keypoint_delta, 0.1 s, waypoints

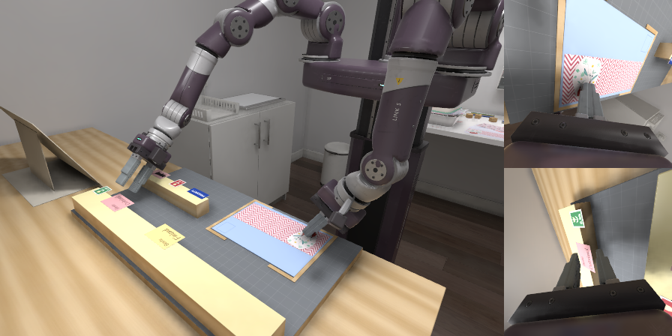R -307 353 662, -47 67 -57, 44 74 50, 32. L 138 399 545, -44 84 31, -64 -54 54, 0. Base. Camera 438, 1 42 91, 100 -2 0

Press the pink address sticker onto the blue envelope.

R485508492500500499500500498 L480473485499500499499500499 B500500500
